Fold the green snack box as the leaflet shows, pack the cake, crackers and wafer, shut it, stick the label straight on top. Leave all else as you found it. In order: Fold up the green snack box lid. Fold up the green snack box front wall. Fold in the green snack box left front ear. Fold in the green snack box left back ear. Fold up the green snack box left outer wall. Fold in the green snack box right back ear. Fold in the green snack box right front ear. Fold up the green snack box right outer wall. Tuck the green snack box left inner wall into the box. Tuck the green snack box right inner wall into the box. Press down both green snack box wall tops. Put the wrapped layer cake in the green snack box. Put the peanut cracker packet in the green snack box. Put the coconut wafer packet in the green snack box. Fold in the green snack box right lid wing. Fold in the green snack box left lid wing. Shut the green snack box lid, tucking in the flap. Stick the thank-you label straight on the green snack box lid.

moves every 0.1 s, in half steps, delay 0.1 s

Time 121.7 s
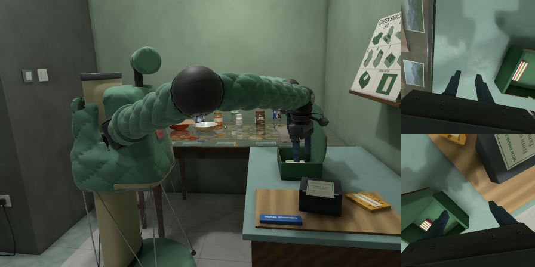C513 R590583492505600500432503427092e493509409 L614582601500600499479499402034e552519712

R517496406500530498500e477514481
R550496424500530498500e510512502
R577496440500530498500e540508522
R591498453498528498500e558508534
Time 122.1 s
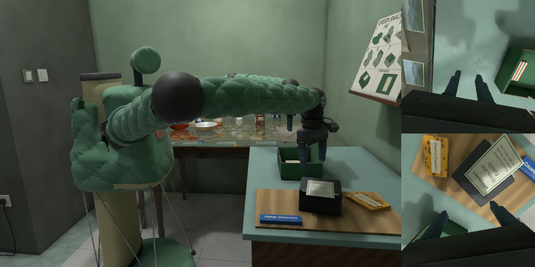C513 R594582471506600500417505444096e485511403 L613582601500600499479499402034e552519712

R594496458498526498500e565508540
R594496458500526498500e569512543
R590502459501526496500e569514544
R580528465500522498500
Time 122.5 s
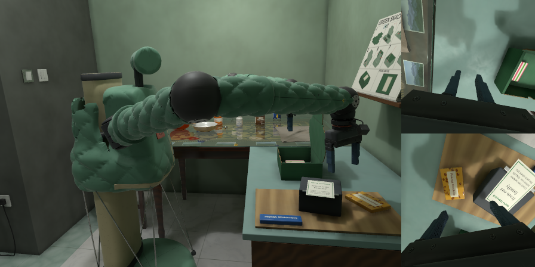C513 R617583459506600499406506466096e498512412 L614582601500600499479499402034e552519712

R560556475500516500500
R536582485500510502500
R511588496499504504500e541548520
R500556502e529530516
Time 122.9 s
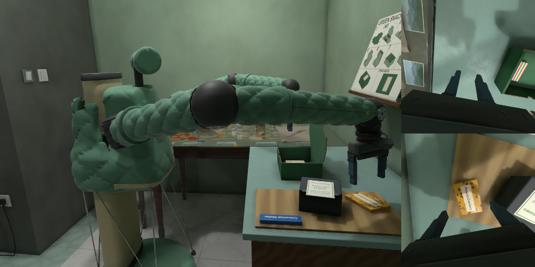C513 R628594454505600499403505476096e505519415 L614582601500600499479499402034e552519712

hold
R498496502
hold
hold
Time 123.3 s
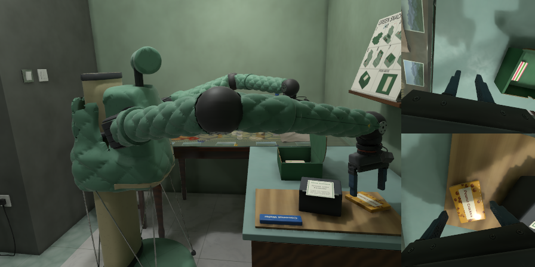C513 R629602454504600498403504476096e507521416 L613582601500600499479499402034e552519712

hold
R498508498502500502500
R499518496501498504500
R499522494501498504500
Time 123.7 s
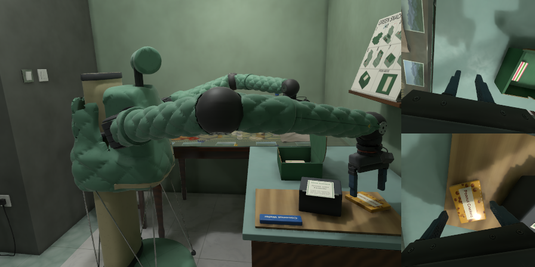C513 R629603454503600499403503476096e508522416 L614582601500600499479499402034e552519712

R499524496502500502500
R498524500502500502500
R498520500
R498512500
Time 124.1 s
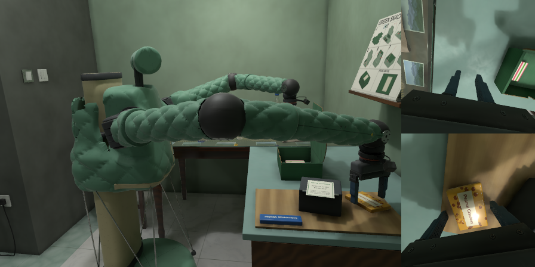C513 R629609454501600500403501475096e509525417 L614582601500600499479499402034e552519712

hold
hold
R498496500500500500496
hold
hold
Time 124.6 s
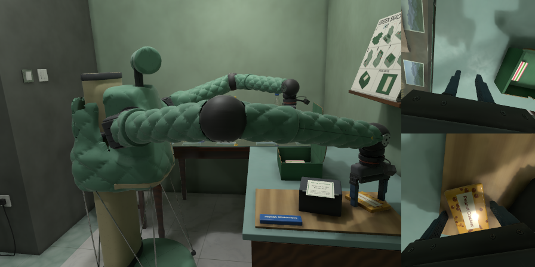C513 R629610453500600500403500475096e509527417 L614582601500600499479499402034e552519712

R498498502500500500496
hold
R496496499500500500496
hold
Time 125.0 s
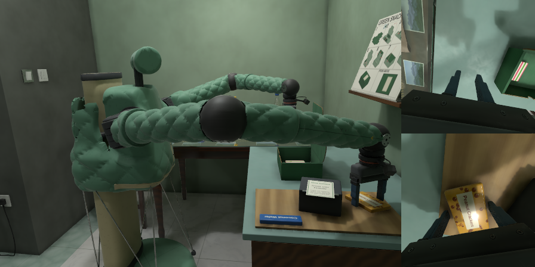C513 R629611454500600500403500475088e510527417 L614582601500600499479499402034e552519712

R498496500500500500496
hold
R498498500500500500496
hold
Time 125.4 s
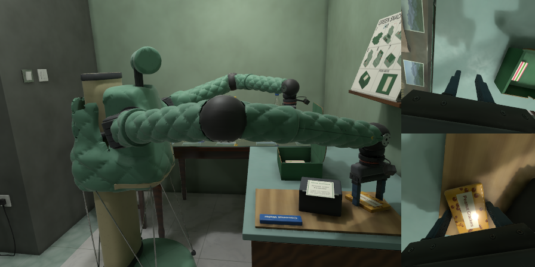C513 R629610454500600500403500475080e510527417 L614582601500600499479499402034e552519712

R498496500500500500496
hold
R498496502500500500496
hold
hold
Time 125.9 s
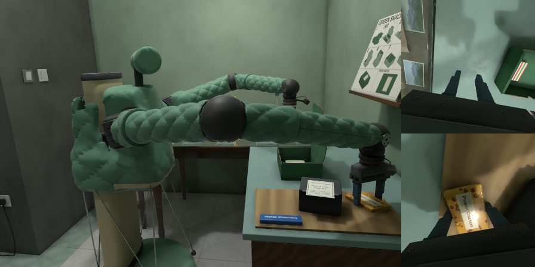C513 R629610454500600500403500475074e510527417 L614582601500600499479499402034e552519712

R498490500500500498500e516500513
R498452500499500494500
R498410500498500489500
R494390501498500489500e488462500
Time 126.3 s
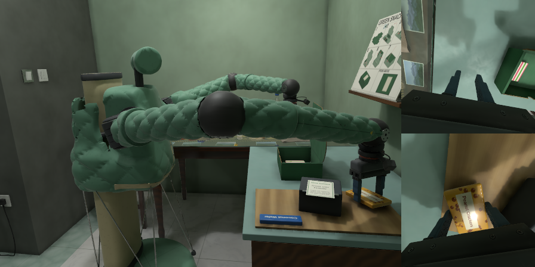C513 R629604453503600500403503475074e508524416 L614582601500600499479499402034e552519712

R487396505498498491500e489462502
R466420518499490496500e483472494
R440446527498480500500e473484484
R419472537500472502500e464492476
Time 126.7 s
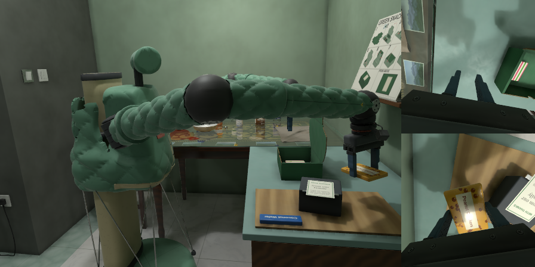C513 R624584456509600498405508470074e501514413 L614582601500600499479499402034e552519712

R407488544500468502500e461500472
R403496544499468504500e466504475
R403498546499468504500e468504477
R408500551501466504500e475506483
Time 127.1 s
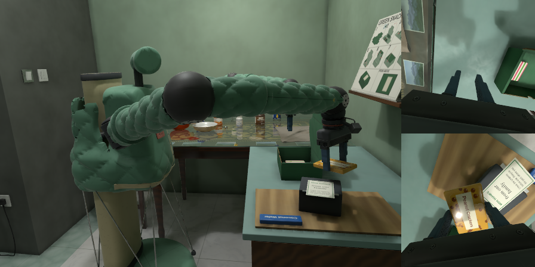C513 R601582467508600499416506445074e487512404 L614582601500600499479499402034e552519712

R419500557501466504500e487506491
R445502572499464504500e514500509
R474502589499464504500
R503506598499466506500
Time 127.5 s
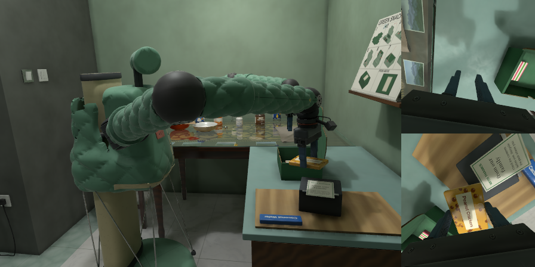C513 R589583479506600500431504427074e485511403 L613582601500600499479499402034e552520712

R519508600499466504500e583500556
R526506601500468502500e583498562
R524504601500468502500e581502563
R525504599500468502500e580506567
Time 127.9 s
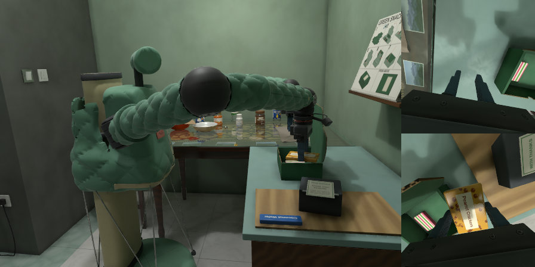C513 R594585501502600500452501413074e499509414 L614582601500600499479499402034e552519712

R527506599500468502500e579508571
R525508599500468502500e577512573
R524506593500470502500e571514572
R513502558500482500500e546514546
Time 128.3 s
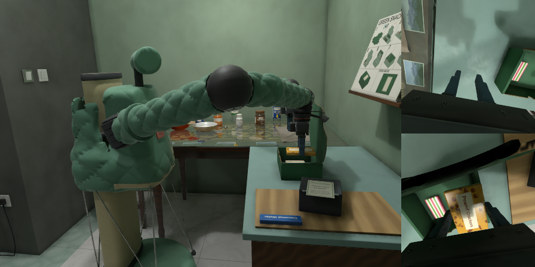C513 R600587523500600500475500403074e515509428 L614582601500600499479499402034e552519712

R503498517e519510518
R496494497502500498500
hold
hold
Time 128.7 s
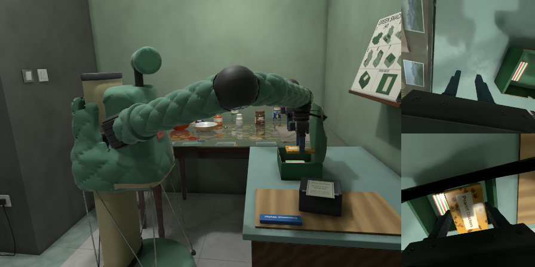C513 R601587528500600500479500402074e519510433 L613582601500600499479499402034e552519712

hold
R498534500
R498568498
R499578496e523544509
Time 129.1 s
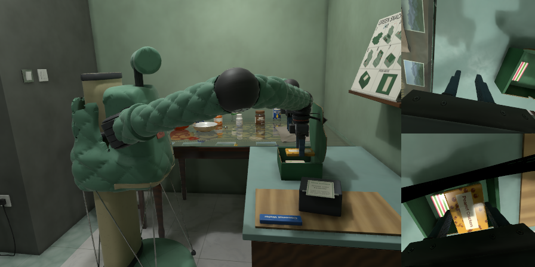C513 R601592529500600500479500402074e520511433 L614582601500600499479499402034e552519712

R498568498500500500500e520538510
R496556499e520538510
R496544501e518534510
R498528500e514524509
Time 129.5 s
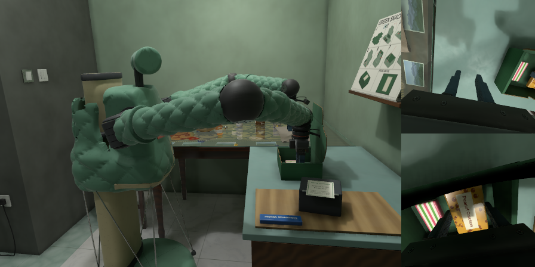C513 R601607528499600500479500402074e523519434 L614582601500600499479499402034e552519712

R498522500500500500513
R498512500
hold
hold
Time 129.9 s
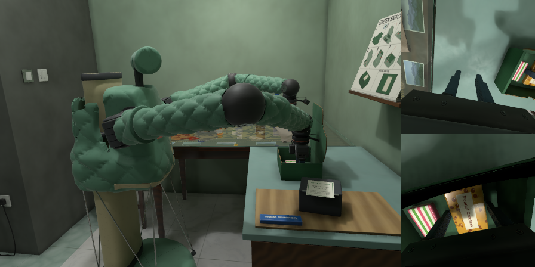C513 R601612528499600500479500402087e524521434 L614582601500600499479499402034e552519712

hold
hold
R498454498
R498410498e491466502
R495392493e486458499
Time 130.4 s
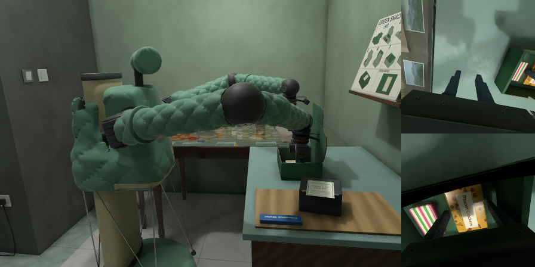C513 R601608528499600500479500402087e523520434 L614582601500600499479499402034e552519712

R491398482500500500496e481466492
R485426454e471482474
R479448424e456492454
R474474407500500500496e450504445
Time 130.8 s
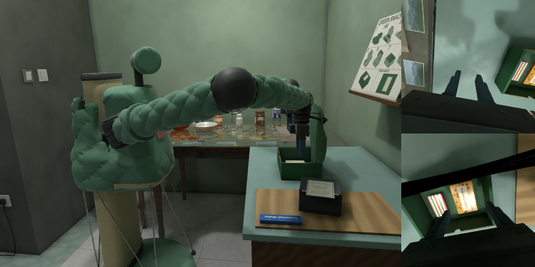C513 R599587521500600500479500402083e513510426 L614582601500600499479499402034e552519712

R470488404e450514445
R469494402500500500496e446518444
R471494402e445518448
R471494402500500500496e446518452
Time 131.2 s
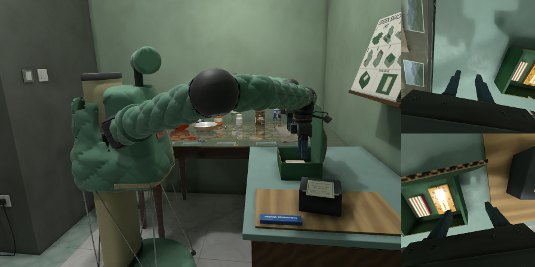C513 R594584502500600500479500402075e503511416 L614582601500600499479499402034e552519712

R469496400e442520452
R465496403500500500496e444520456
R460496406e441522457
R453496409500500502496e433522456
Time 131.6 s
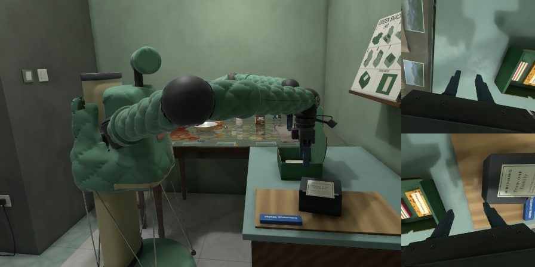C513 R586584478500600500479500402067e483515401 L614582601500600499479499402034e552519712

R444496413e433522460
R437500416498500500496e426524461
R436506422e426528463
R438518424e428534465
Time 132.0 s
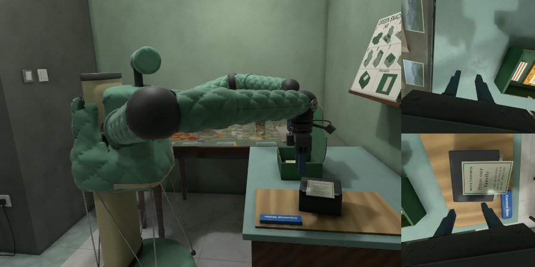C513 R576584461500600500480500402059e469518393 L614582601500600499479499402034e552520712

R441530429e433536470
R442546433e438538475
R446554436e441542478
R449556439e448538483
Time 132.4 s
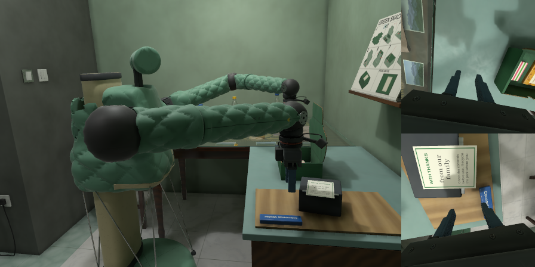C513 R563591445500600500479500402059e451526386 L613582601500600499479499402034e552520712

R451554441
R468532467
R487508491
hold
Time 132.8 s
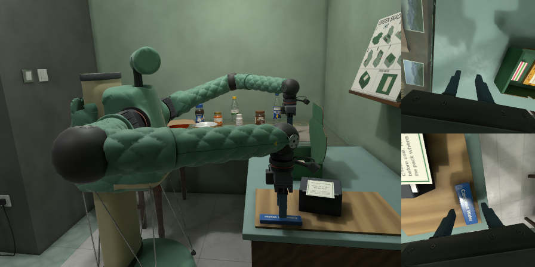C513 R553602433500600500479500402059e438534382 L613582600500600499479499402034e552520712

hold
hold
hold
hold
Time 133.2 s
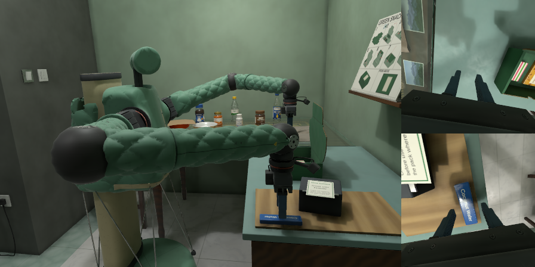C513 R553602433500600500479500402059e438534382 L614582601500600499479499402034e552520712

R499494504
hold
hold
hold
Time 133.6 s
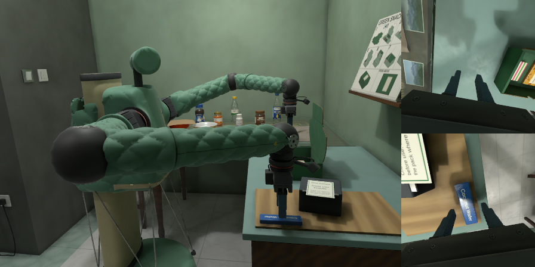C513 R553602434500600500479500402059e438534382 L614582600500600499479499402034e552520712

R497508504
R497518505
R499520506500498500500
R499520504
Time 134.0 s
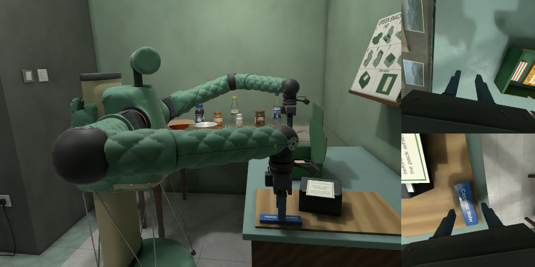C513 R553604434500600500479500402059e438535382 L613582601500600499479499402034e552520712

R500522502
R498520502
R498510502
hold
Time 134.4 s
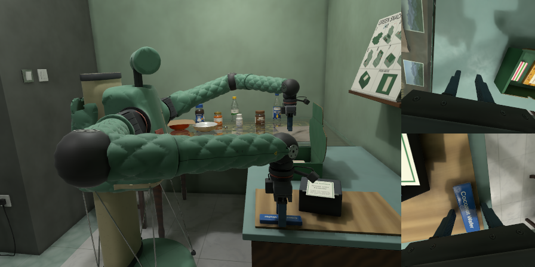C513 R553610434500600500480500402059e439536382 L614582600500600499479499402034e552520712

hold
R500496502500500500496
hold
hold
R498496502500500500496
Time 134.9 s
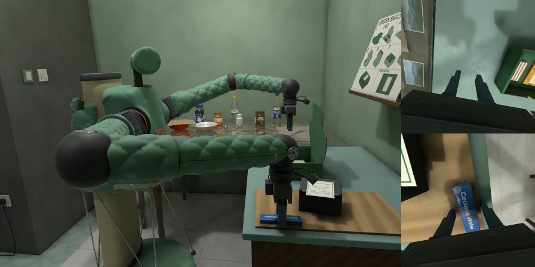C513 R553610434500600500480500402056e439536382 L614582601500600499479499402034e552520712

hold
R500496502500500500496
hold
R497496504500500500496
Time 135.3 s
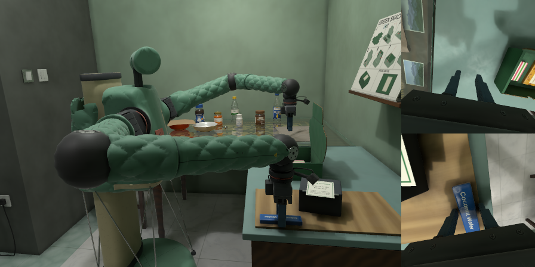C513 R553610434500600500480500402048e439536382 L614582601500600499479499402034e552520712

hold
R498496502500500500496
hold
R500498502500500500496
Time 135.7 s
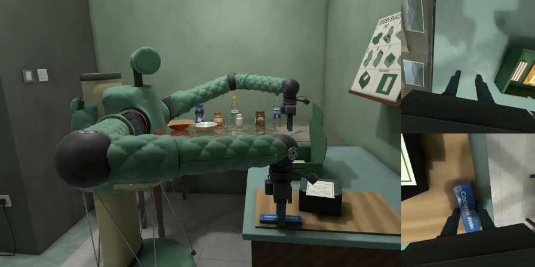C513 R553610434500600500480500402040e439536382 L614582601500600499479499402034e552520712

hold
R500496502498500500496
hold
R498496502500500500496
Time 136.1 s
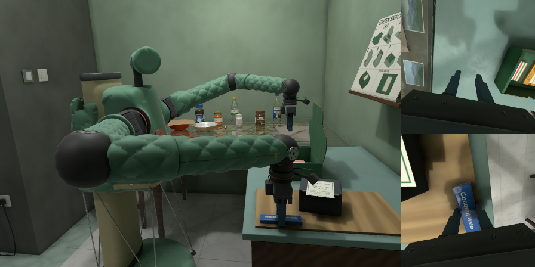C513 R553610434500600500480500402035e439536382 L614582601500600499479499402034e552520712

R496490501
R486458497e496486501
R477420493
R475400493
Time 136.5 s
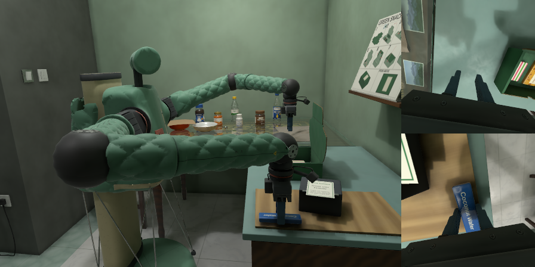C513 R552607434500600500480500402035e438535382 L614582600500600499479499402034e552520712

R484402501
R513416525
R543442551e574452517
R560468567
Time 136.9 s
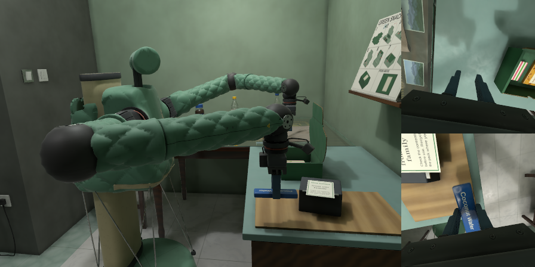C513 R550587435500600500480500402035e435532382 L613581601500600499479499402034e552520712

R565486574
R566496579
R570496579e609468538
R566496577e602470541
